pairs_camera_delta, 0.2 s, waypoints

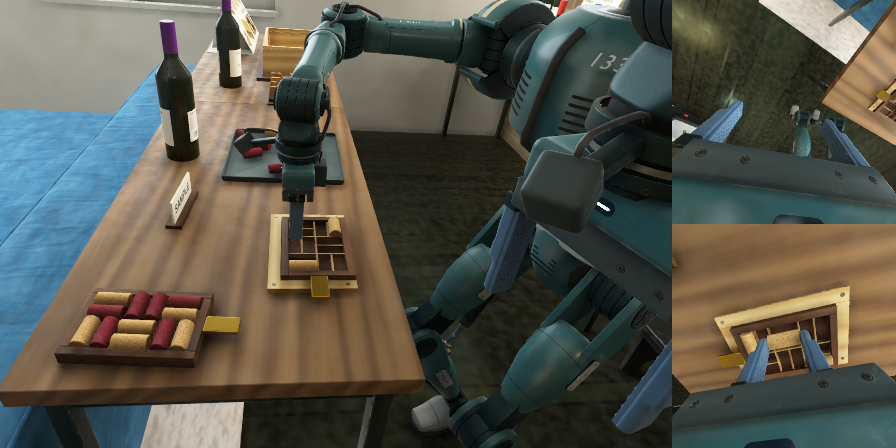R -68 -3 747, -8 83 55, -9 -56 83, 44. L 150 74 298, -8 83 56, -37 -54 75, 110. Base. Camera 1302, 8 -83 -56

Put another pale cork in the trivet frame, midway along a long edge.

R: position x=-1 y=+7 z=+4 rotation rx=+0.0 ry=+0.1 rz=+0.1 grip=-4 | L: position x=+0 y=+0 z=+0
